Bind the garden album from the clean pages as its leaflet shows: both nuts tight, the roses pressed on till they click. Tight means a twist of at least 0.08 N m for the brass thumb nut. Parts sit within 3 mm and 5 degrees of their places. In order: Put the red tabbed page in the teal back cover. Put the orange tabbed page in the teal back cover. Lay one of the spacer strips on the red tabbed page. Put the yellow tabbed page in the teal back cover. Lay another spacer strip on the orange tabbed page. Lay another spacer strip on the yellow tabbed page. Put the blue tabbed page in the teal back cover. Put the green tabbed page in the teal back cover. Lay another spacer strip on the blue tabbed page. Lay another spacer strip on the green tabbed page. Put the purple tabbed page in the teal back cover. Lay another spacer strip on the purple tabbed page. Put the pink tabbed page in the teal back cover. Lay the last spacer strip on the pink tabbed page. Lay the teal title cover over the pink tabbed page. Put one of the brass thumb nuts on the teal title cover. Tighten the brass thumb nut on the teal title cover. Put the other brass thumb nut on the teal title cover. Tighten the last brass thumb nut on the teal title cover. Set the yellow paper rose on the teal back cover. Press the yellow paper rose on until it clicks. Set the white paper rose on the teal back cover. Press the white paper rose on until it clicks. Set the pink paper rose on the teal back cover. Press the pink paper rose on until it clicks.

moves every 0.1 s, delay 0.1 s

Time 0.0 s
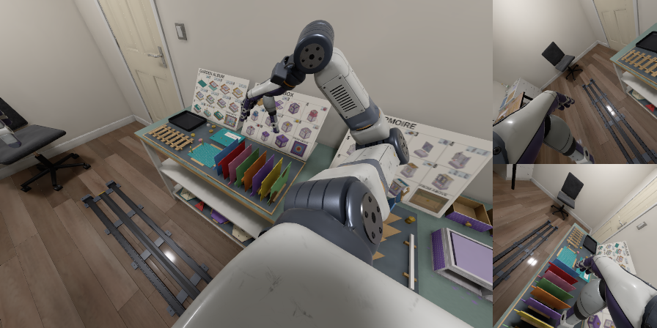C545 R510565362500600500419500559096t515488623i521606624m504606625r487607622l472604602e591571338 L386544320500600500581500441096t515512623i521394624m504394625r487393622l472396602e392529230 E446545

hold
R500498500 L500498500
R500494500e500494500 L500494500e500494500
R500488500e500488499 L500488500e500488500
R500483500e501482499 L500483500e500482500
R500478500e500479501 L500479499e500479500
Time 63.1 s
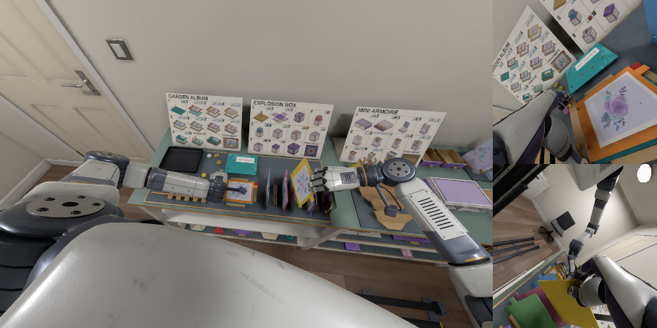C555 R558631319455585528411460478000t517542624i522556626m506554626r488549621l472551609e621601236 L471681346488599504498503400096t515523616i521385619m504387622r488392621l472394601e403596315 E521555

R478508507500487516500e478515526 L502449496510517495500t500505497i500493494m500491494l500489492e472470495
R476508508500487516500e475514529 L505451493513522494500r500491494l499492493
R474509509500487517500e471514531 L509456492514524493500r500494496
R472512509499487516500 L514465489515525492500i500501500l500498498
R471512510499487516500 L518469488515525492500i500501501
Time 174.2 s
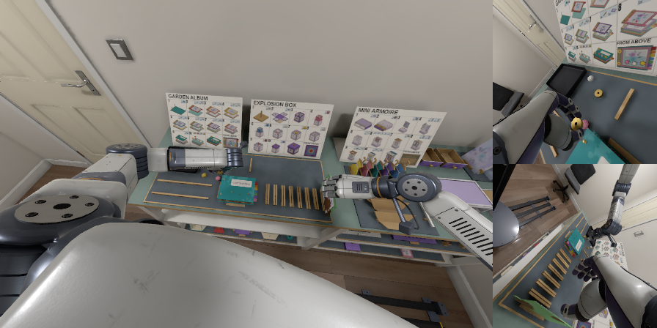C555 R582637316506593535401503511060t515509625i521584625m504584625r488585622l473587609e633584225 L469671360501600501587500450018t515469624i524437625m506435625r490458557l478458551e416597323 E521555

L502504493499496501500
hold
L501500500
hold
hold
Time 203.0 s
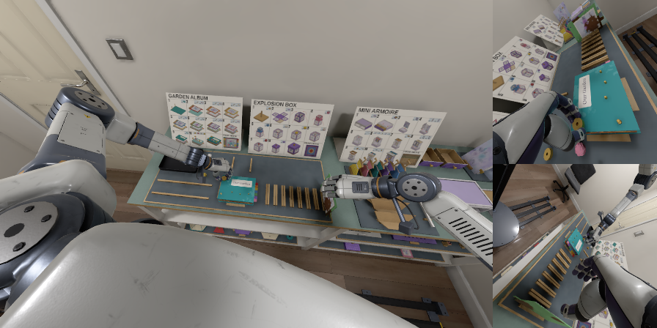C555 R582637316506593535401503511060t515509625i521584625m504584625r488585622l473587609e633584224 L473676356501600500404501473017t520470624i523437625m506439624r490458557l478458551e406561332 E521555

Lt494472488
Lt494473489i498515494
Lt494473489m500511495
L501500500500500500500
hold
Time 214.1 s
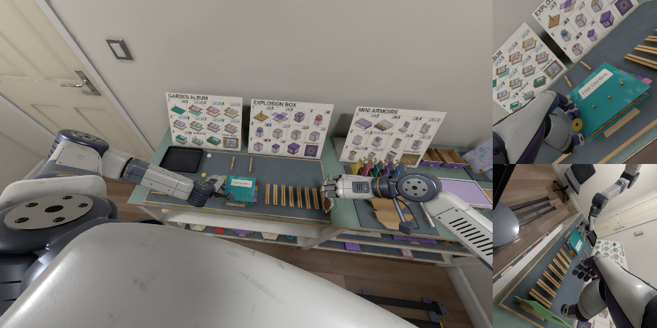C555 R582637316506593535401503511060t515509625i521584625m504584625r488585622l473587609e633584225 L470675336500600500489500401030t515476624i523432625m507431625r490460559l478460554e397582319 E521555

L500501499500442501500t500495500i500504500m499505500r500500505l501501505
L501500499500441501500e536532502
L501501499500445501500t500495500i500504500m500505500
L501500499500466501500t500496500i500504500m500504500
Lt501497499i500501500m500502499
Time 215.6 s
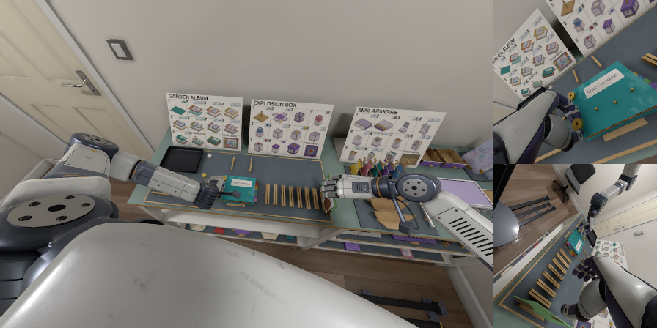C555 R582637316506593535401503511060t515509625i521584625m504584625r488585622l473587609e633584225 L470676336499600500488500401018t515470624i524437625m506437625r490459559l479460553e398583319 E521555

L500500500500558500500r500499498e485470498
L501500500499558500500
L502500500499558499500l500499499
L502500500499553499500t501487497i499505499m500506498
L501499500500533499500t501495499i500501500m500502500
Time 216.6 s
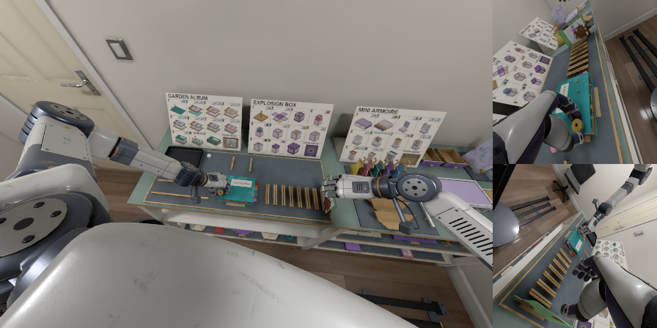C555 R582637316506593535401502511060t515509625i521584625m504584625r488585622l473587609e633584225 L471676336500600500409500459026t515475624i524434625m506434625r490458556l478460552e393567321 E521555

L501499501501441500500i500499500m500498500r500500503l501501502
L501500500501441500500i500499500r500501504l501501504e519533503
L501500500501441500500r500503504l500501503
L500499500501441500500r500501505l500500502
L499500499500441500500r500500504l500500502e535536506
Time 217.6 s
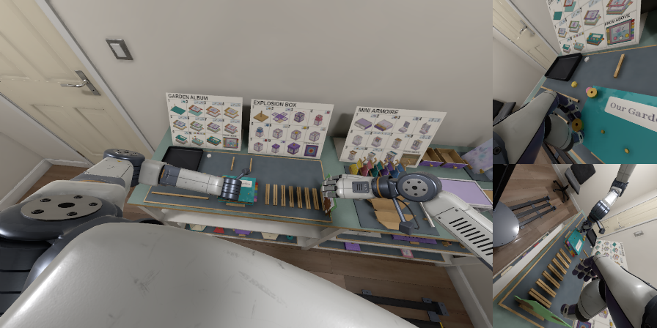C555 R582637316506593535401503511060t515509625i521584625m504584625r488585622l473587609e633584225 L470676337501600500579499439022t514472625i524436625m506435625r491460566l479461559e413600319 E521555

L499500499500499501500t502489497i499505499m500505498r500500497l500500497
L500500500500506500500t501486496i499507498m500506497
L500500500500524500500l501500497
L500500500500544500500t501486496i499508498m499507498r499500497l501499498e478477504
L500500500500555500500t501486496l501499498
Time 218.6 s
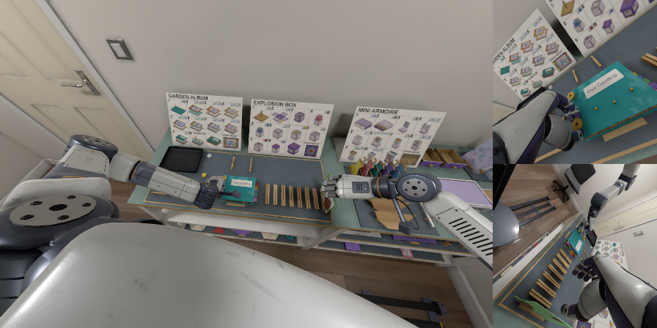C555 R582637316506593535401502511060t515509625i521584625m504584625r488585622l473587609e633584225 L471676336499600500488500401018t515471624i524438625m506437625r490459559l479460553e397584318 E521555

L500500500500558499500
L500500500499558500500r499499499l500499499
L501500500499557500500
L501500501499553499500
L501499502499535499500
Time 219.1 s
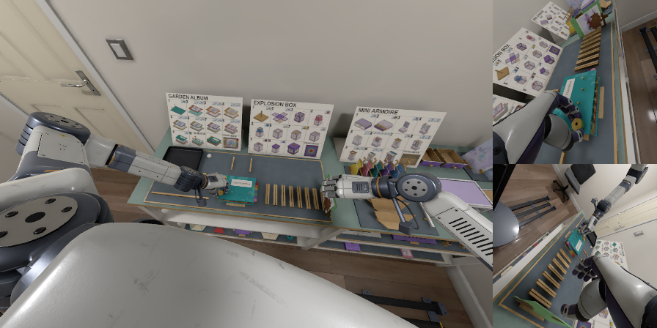C555 R582637316506593535401503511060t515509625i521584625m504584625r488585622l473587609e633584225 L470676336499600500408499460018t514470624i524438625m506437625r490458556l478458551e393568321 E521555

hold
L501500501500502500500
hold
hold
hold
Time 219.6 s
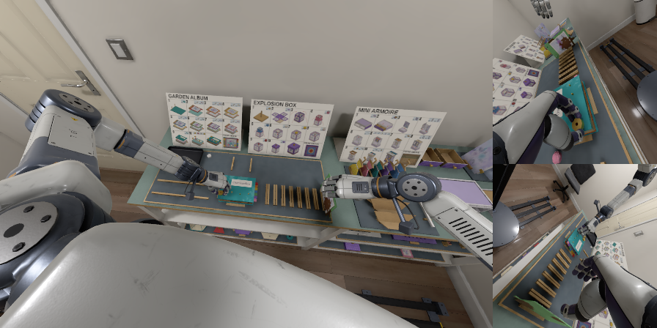C555 R582637316506593535401503511060t515509625i521584625m504584625r488585622l473587609e633584225 L470676336500600500400500490018t515470624i524438625m506437625r489458556l478458551e399562328 E521555

hold
L501500501500499500500t500492498i499503499m500503499
L501500501500494500500t500499500i500499500m500500501
L502501500500476500500t500502500i500498500m500498500e483516483
L501501500500457500500t500503500i500496500m500496500
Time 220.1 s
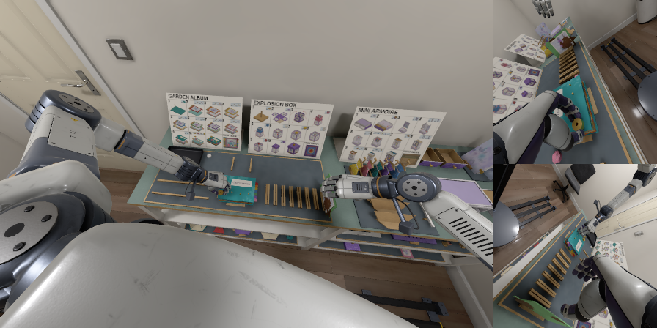C555 R582637316506593535401503511060t515509625i521584625m504584625r488585622l473587609e633584225 L470676336500600500401500487020t515472624i524437625m506437625r489458556l478458551e398562327 E521555

L499500500500446500500t500503499i500494500m500494499r500501502l500501501e477532470
L498499500500442500500t501503500m500495500r501503503l500500503
L500499501501441500500t501501500i500497500r500501506l500501503
L501499500501441500500r500500504l501502506e517533501
L501500500501441500500r500500503
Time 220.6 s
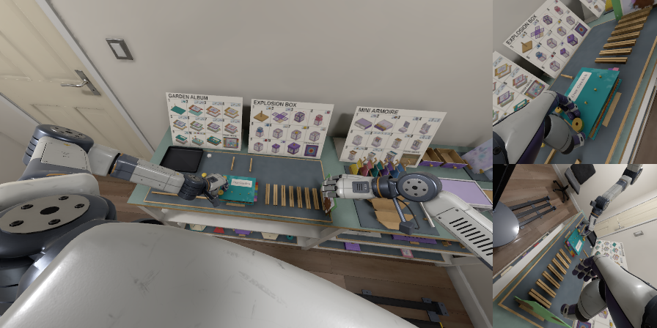C554 R582637316506593535401503511060t515509625i521584625m504584625r488585622l473587609e633584225 L470676337500600499448499414031t515477624i524431625m506430625r490460560l478459554e391577316 E521555

L500500500501441500500r500500502l500500503e532535508
L499501499500441501500r500500502l500500502
L500500499500442501500t500496500i500504500m500504500r500500503e536534505
L501501498500442501500m500505500
L501500499500444501500t500496500i500505500m500505500
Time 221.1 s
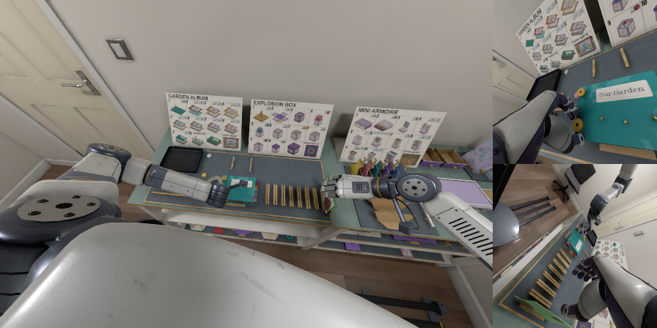C555 R582637316506593535401503511060t515509625i521584625m504584625r488585622l473587609e633584225 L470676337501600500548500412029t515475624i524431625m506431625r490460564l478461559e406594319 E521555

L500501499499462501500t500501500i500505500m500505500e521518498
Lt500497499i500501499m500502499
L500500500500499500500t501490498i499503499m500504498r500500498l501500498
L500500499500505500500t501488497i499503499m500504498r500500497
L500500500500523500500i499504499r500500497l501499497
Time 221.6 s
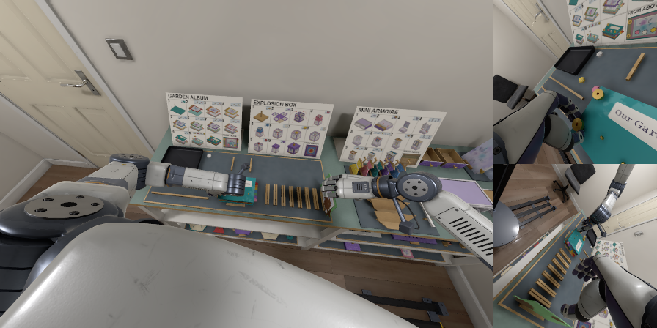C555 R582637316506593535401503511060t515509625i521584625m504584625r488585622l473587609e633584225 L470676336500600500586500448020t515471624i524436625m507436625r490460565l478461559e415602318 E521555

L500500500500543500500i499506498m499506498r500500497
L500500500500555500500r500500497l501500498e470470503
L500500500500557500500t500488497r500500497l500500498
L500499500500558500500t500486496i499507498m500506497r500500497l500500498
L500499500500558500500t500485496m500506498r500499497l500500498e466463494
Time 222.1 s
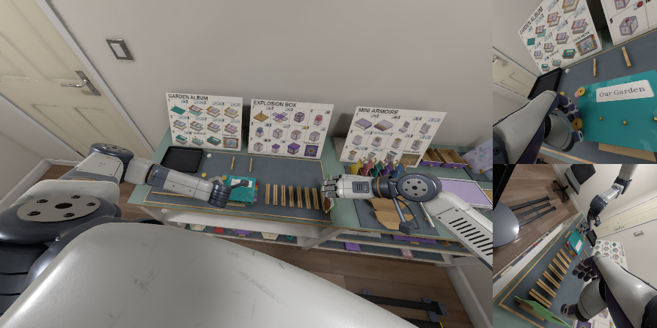C555 R582637316506593535401503511060t515509625i521584625m504584625r488585622l473587609e633584225 L471676336500600500531500405018t516471624i523437624m506437625r490460561l479460555e404592319 E521555

L500500500500558499500l500499498
L500500500500558499500m500507498r500499498l500499498
L500500500500558499500e484467500
L500500500499558499500
L501500500499556499500r499499499l500499499
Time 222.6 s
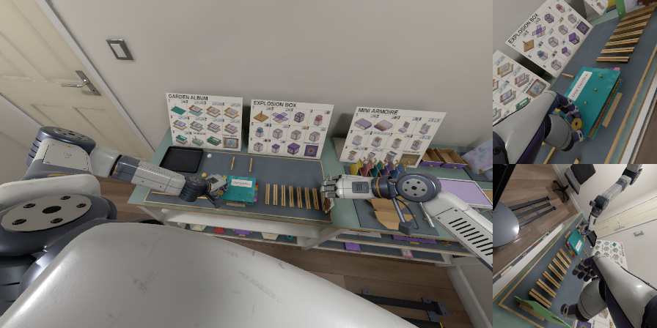C554 R582637316506593535401503511060t515509625i521584625m504584625r488585622l473587609e633584225 L471676336499600500434500425018t515470624i523437625m506437625r490459557l478459552e391574317 E521555

L502500500499553499500t500487496m500507497
L501499501500537499500t500494499i500503500m500503499r500499500
L500499502500515500500t501500500i500499500m500499500r501501501l500501501
L501500501500488500500t500502500i500497500m500497500
L501501500499466500500t500503500i500495500m500495500e476524474
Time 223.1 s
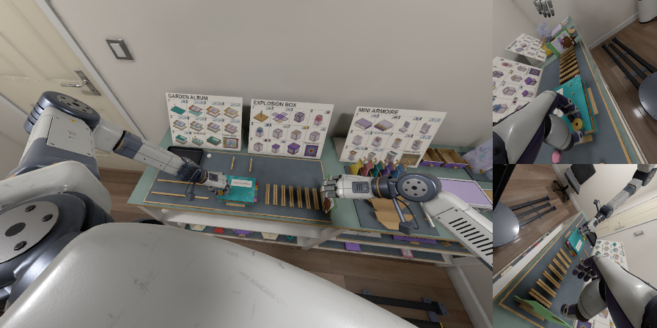C555 R582637316506593535401503511060t515509625i521584625m504584625r488585622l473587609e632584224 L470676336500600500401500488020t515472624i523437625m506437625r490458557l478458551e398562327 E521555

L499501499499452500500i500497500
L499499501500445500500e485532474
L499499502501441500500t500501500i500499500m500498500r500501502l501500502
L501499502502440500500i500498500r500501504l500500503
L501500500501441500500l500501503e522535504
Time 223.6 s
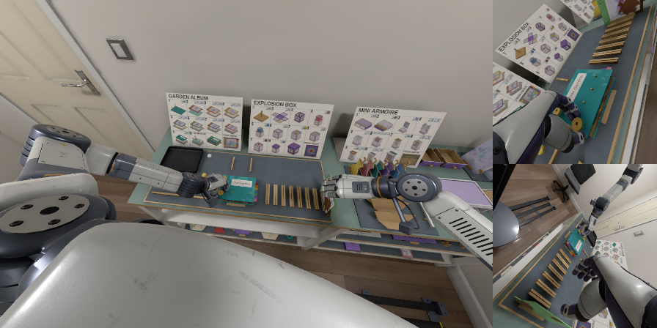C555 R582637316506593535401503511060t515509625i521584625m504584625r488585622l473587609e633584225 L471676336500600499440499420027t515475624i523433625m506432625r491460558l478459553e390576315 E521555

L500500500501441500500t500501500i500498500r499499505
L500500501501442500500l500500502
L500500500500441501500r499499503e537536505
L501500499500441501500t500495500i500503500m501504500r500500503l501501504
L501500500500442501500
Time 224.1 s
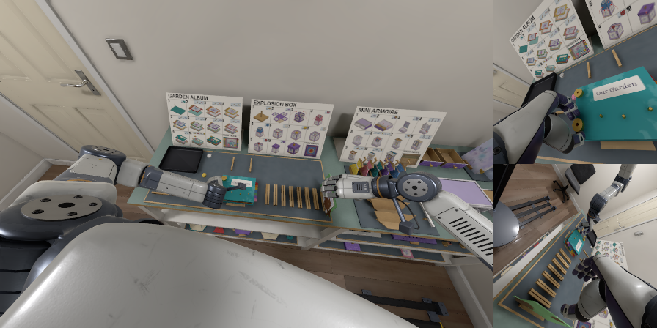C555 R582637316506593535401503511060t515509625i521584625m504584625r488585622l473587609e633584225 L470676337501600500539499408030t515476624i523430625m506431625r490459564l478460557e404594317 E521555

L500500499500452501500m500504500e528524498
L500500499500475501500t500501500i500503500m500504500
L500500500
L500500500500501500500i500503501m500499500
L500500500500512500500i500503501m500499500
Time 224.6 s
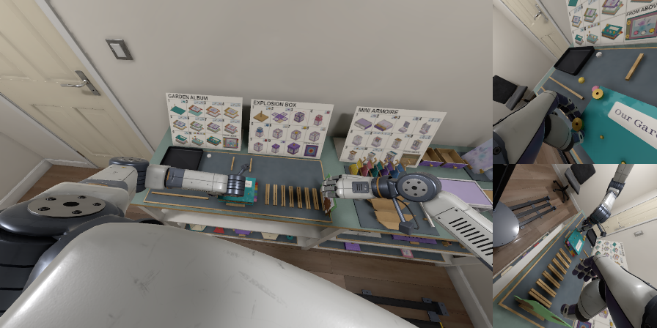C555 R582637316506593535401503511060t515509625i521584625m504584625r488585622l473587609e633584225 L470676336500600500586500448023t515473624i523435625m507436625r490460567l479461560e414603316 E521555

L500500500500533500500t500494499i500500499m500503499r500500499l500500499
L500500500500550500500t501491498i500501498m500505498r500500497l500500497
L500500500500557500500t501491498i500502499l501500497e468468502
L500499500500558500500t500491498i500503500m500505499r500500497l501499497
L500499501500558500500t500490497i499504499m500505498r500500497l501499497
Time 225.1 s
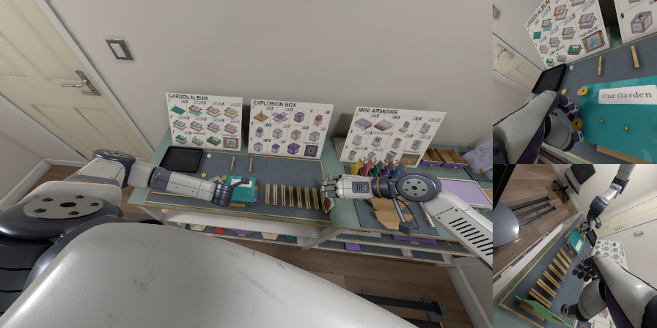C555 R582637316506593535401502511060t515509625i521584625m504584625r488585622l473587609e633584225 L470676336500600500540500408019t516471624i523436624m506436625r490460564l479461557e405595317 E521555

L500500501500558500500t500488497m499506498r500500497e468463494
L500499500500558499500t500486496i499505498m499507497r500500497l500500498
L500499500500558499500t500485496r500500497l500500498e480465498
L500499500500558499500l500500498
L500500500499557499500t499486496r500499497l500499498
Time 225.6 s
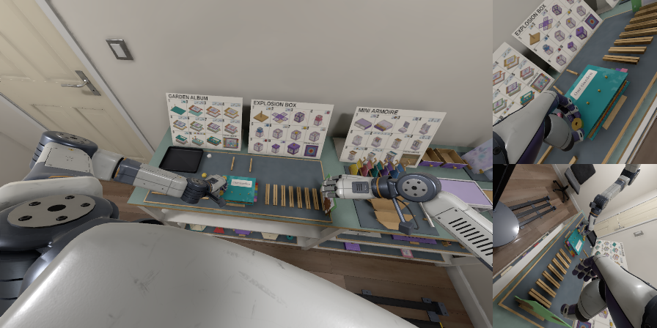C555 R582637316506593535401503511060t515509625i521584625m504584625r488585622l473587609e633584225 L470676336499600500442499418018t516470624i523437624m506437625r490460560l479460553e391577315 E521555

L501500500499552499500
L502499501500546499500
L501499502500529499500
L500499502500512500500r499499499l500499499
hold
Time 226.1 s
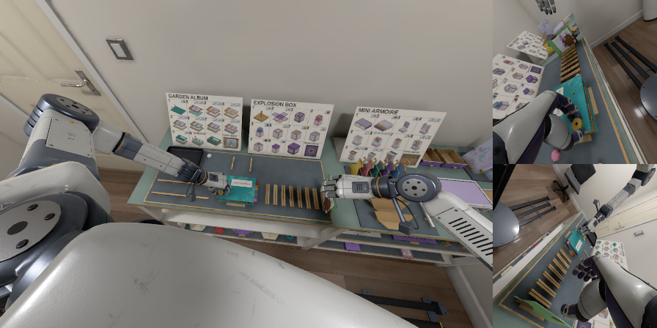C555 R582637316506593535401503511060t515509625i521584625m504584625r488585622l473587609e633584224 L470676336500600500401500488018t515470624i523437624m506437625r490459557l479459551e398562326 E521555

hold
hold
L501499501500499500500t499490497i500503499m500505498r500499500
L501500500500495500500t500498500i500501500m500501500r500499500
L502500500500481500500t500502500i500498500m500498500r500501500
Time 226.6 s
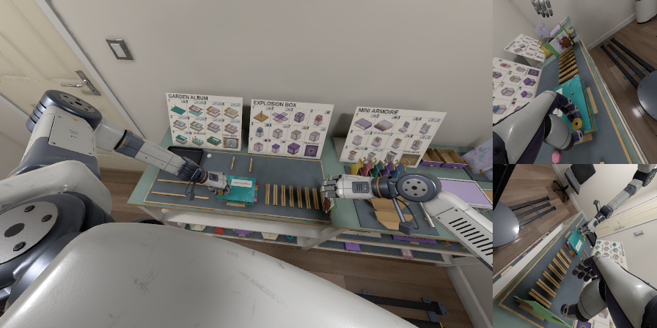C555 R582637316506593535401503511060t515509625i521584625m504584625r488585622l473587609e633584225 L470676336500600500401500489018t515470624i523437624m506437625r490458556l478458551e399562327 E521555

L501500499499467500500t500503500i500496500m500496500r500501500e474526471
L499500499500457500500t500502499m500495500
L499500501501449500500i500499500e484533472
L498499501501443500500m500498500l500500501
L501499501501441499500t500501500i500499500m500498500r500502503l500500503e511531496
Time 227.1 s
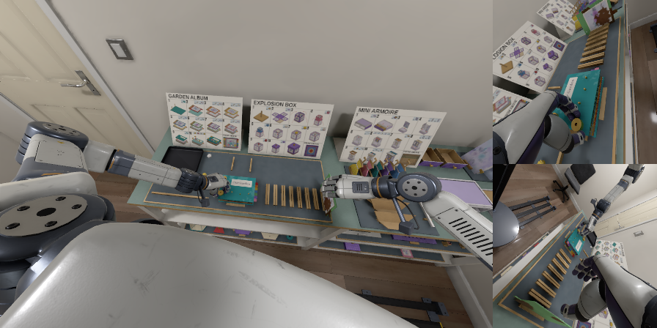C555 R582637316506593535401503511060t515509625i521584625m504584625r488585622l473587609e633584225 L470676336499600499423499436027t515475624i523433624m506433625r490458556l478458551e389574315 E521555

L501500500501441500500i500497501r500501506l500501503
L501500500501441500500l501502505
L500501499500441500500m501499501r500500503l500501503e533539505
L500501499500441501500r500500502
L501500499500442501500t500496500i500504500m500504500r500500504l501501504e538535503
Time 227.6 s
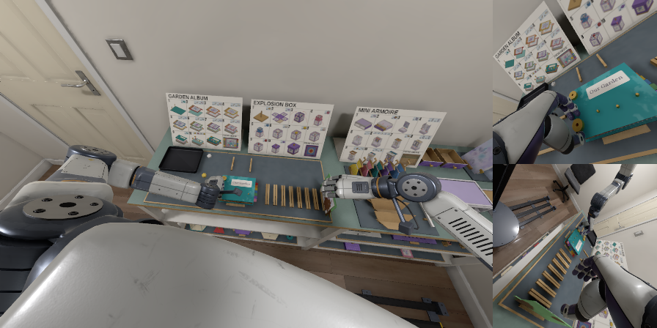C555 R582637316506593535401503511060t515509625i521584625m504584625r488585622l473587609e633584225 L470676337501600500517500401030t515476624i523431625m506430625r490460562l478460556e399592315 E521555

L500500498500442501500m500506500
L500500499500451501500i500505500
L500501499499473501500t500501500i500502500
Lt501497500m500501499r500500499l500500499
L500500499500501501500t501491498i499504499m500504498r500500497l500500498
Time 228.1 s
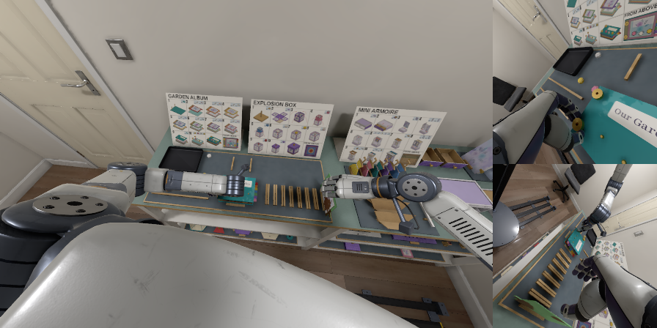C555 R582637316506593535401503511060t515509625i521584625m504584625r488585622l473587609e632584225 L470676336500600500586500448022t515473624i524436625m506435626r490460566l479461560e413606314 E521555

L501500499500511500500t502484496i499507498m500507497l501500497e496493504
L501500500500531500500t501486496r500500497
L500500501500549500500t500486496i499509497m499508497r500500497l501499497
L500500501500557500500t501486496r500500497e466467503
L500500500500558500500i499508498r500500497l500500498
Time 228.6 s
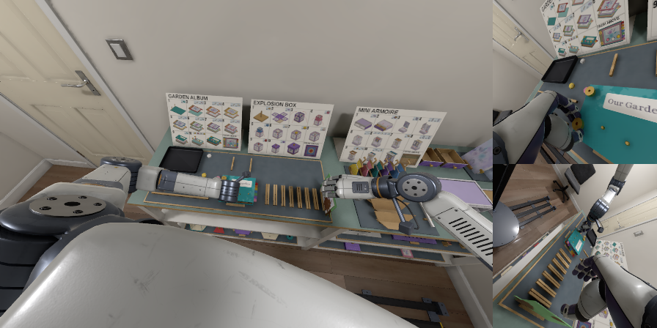C555 R582637316506593535401502511060t515509625i521584625m504584625r488585622l473587609e633584225 L470676336500600500560500420018t515470624i523437625m506437625r490460562l479461556e408600315 E521555

L500500500500558500500r500500497l500500498
L500500500500558499500e467462495
L500500500500558499500t501485496r500499498l500499498
L500500500499557499500
L500500500499556499500e489469503
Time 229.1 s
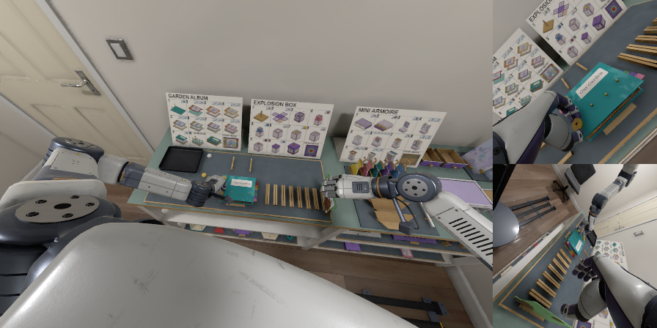C555 R582637316506593535401502511060t515509625i521584625m504584625r488585622l473587609e633584225 L471676336499600500461500408018t515470624i523437625m505437624r490460558l479460553e392581314 E521555

L500500500499554499500r500499498l500499499
L501500500500547499500
L502500500500542499500
L501500501500533500500t501491498i499504499m500504499
L500500502500518500500t501498500i500501500m500501500r500500501
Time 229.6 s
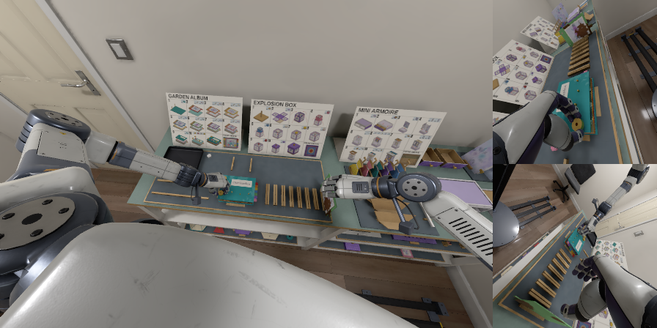C555 R582637316506593535401503511060t515509625i521584625m504584625r488585622l473587609e633584225 L471676336500600500404500473018t514471624i523438625m505437624r490459556l478458551e394566322 E521555

L501501501499499500500t500501500i500498500m500498500
L501501499499478500500t499503500i500496500m500496500e482518481
L500501499500463500500t499503499i500495500m500495500
L499500500500454500500e475534465
L498499501501448500500
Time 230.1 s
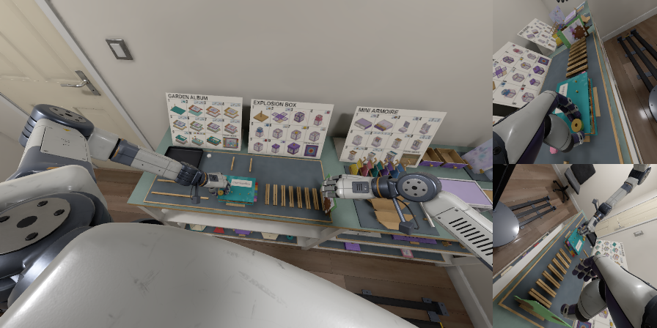C555 R582637316506593535401502511060t515509625i521584625m504584625r488585622l473587609e633584225 L471676336500600499407500462026t514475624i523434625m505434625r490459557l478458551e392569320 E521555

L500498502501444500500i500498500m500499500r500500502l500502502e501529488
L501499501501442500500m501498500r500500504l500501503
L501499502501442500500t501500501r500501503l501502504
L500501500501441500500m501499501r500502504l501501505e530538505
L500500500501441500500r500502503
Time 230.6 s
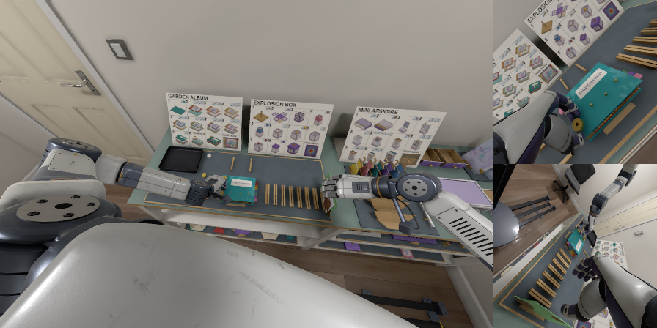C555 R582637316506593535401502511060t515509625i521584625m504584625r488585622l473587609e633584225 L470676336500600499479499402030t514476624i523431625m506431625r490459560l478460554e393585314 E521555

L501500500500441501500r500501503l500500503
L501500499500441501500t500495500i500505500m500505500r500499503l500500502e538536501
L501500499500441501500m500506500
L500500499500454501500t500495500i500505500m500506500
L500500499500477501500t500498500i500500499m500501500
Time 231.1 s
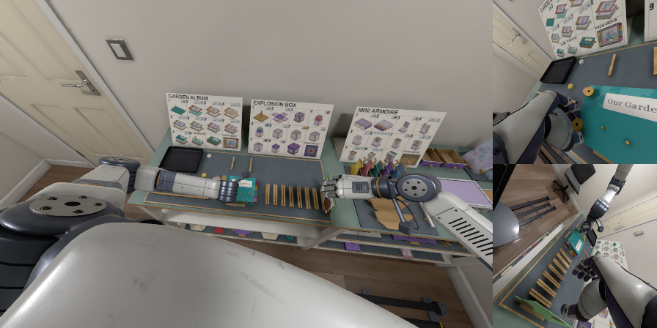C555 R582638316506593535401503511060t515509625i521584625m504584625r488585622l473587609e633584225 L470676337501600500573499432023t515473625i523434625m507434626r491460565l479461559e410603314 E521555

Lt501493498i500502499m499503498r499500499l500500499
L500500500500501500500t502486496i499505499m499506497r500500497l500500497
L500500500500514500500t502483494i499507498m499508496r500500497l501500497
L500500501500535500500t502485495i499507498m500507497r500500497e481480506
L499500501500551500500t501484495i499508498m500508497r500500497l501499498
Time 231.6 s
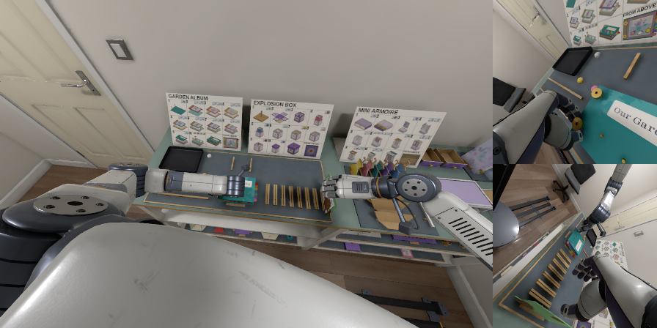C555 R582637316506593535401503511060t515509625i521584625m504584625r488585622l473587609e633584225 L471676336500600500581500442018t515470624i523436625m506436625r490460563l479461557e413605314 E521555

L499499501500557500500l500500498
L500499501500558500500r500500497l500500498e465464500
L500499501500558500500l500500498
L500499501500558500500r500499497l500499498
L500499500500558499500e474463496
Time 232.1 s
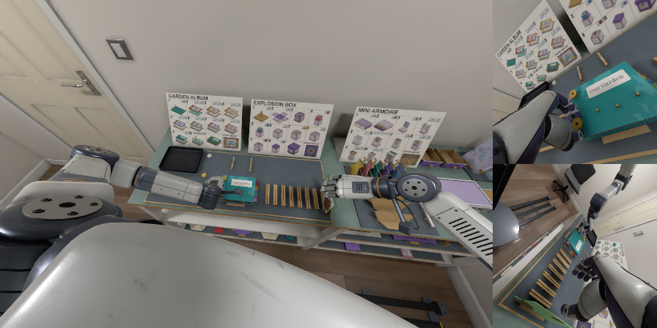C555 R582637316506593535401502511060t515509625i521584625m504584625r488585622l473587609e633584225 L470676336499600500498500400018t516470624i524437625m506437625r490460559l479461554e397589315 E521555

L500500500500558499500
L501500500499557499500t500484495r499499499l500499499
L501500500499553499500
L501500500499546499500
L502499500500541499500r500499499l500499499
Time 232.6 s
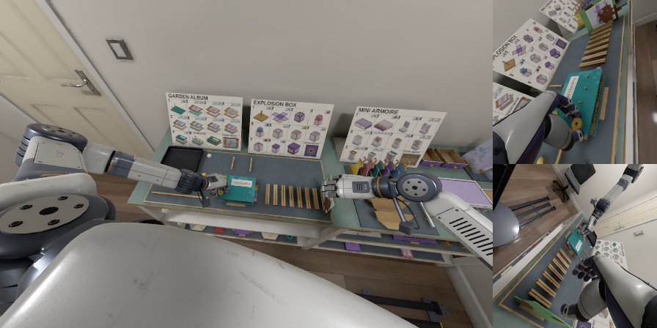C555 R582637316506593535401503511060t515509625i521584625m504584625r488585622l473587609e633584225 L470676336499600500414499448018t515470624i524437625m506437625r490459557l478459552e389572316 E521555

L501499501500531499500
L501499501500516500500
hold
hold
hold
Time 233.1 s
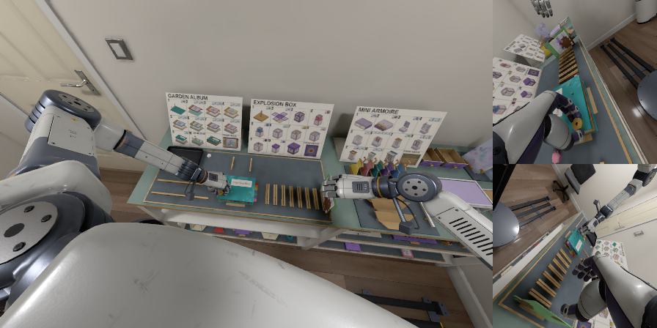C555 R582637316506593535401503511060t515509625i521584625m504584625r488585622l473587609e633584225 L470676336500600500401500490018t515470624i524437625m506437625r490458556l478458551e399562327 E521555

L501500501500499500500t499489498i499504499m500504499
L501500500500496500500t500498500i500501500m500501500
L502500499500482500500t500501500i500498500m500498500e482516482
L501501499500467500500t500503500i500496500m500496500
L499501500500456500500t501502499i500495500m500495500e473532465
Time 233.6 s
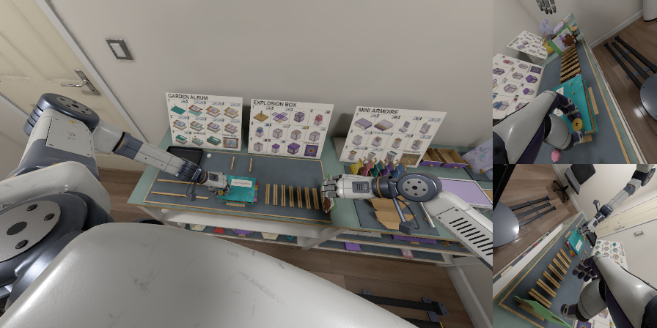C555 R582637316506593535401502511060t515509625i521584625m504584625r488585622l473587609e633584225 L471676336500600500402500480021t514473625i524437625m506437625r490458556l478458551e396564325 E521555

L498500501500450500500
L500499502501445500500m500498500r500500501l500500501
L500500501501443500500t500501500i500499500m500498500r500500503l501502503e508532493
L500499501501441500500i500499500r500501504l501503504
L500500500501441500500i500499500r500502507l500501503
